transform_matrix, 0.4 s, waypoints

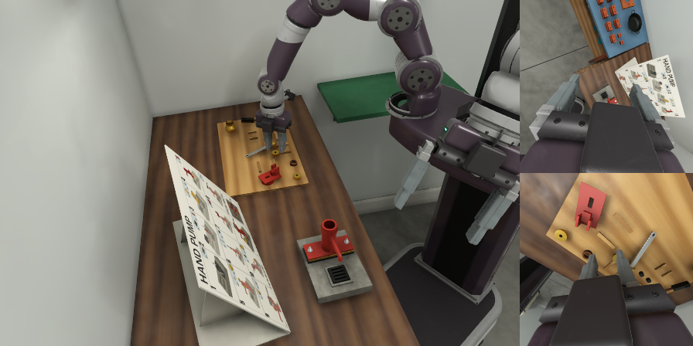R 308 -469 79, 0 2 -100, 40 -92 -2, 36. L 517 141 403, 51 -5 -86, 42 -86 30, 94. Base. Camera 909 292 815, -43 -62 -66, -77 63 -8
right matrix: 0.918 0.397 -0.003 0.308 0.397 -0.918 0.019 -0.469 0.005 -0.019 -1.000 0.079; gripper: 0.036
left matrix: 0.756 0.416 0.505 0.517 0.508 -0.860 -0.052 0.141 0.413 0.296 -0.861 0.403; gripper: 0.094
base: 0.000 0.000 0.000

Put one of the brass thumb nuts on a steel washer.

right matrix: 0.969 0.248 -0.004 0.289 0.248 -0.969 0.002 -0.502 -0.004 -0.003 -1.000 0.048
left matrix: 0.756 0.416 0.505 0.518 0.508 -0.860 -0.051 0.140 0.413 0.295 -0.862 0.403
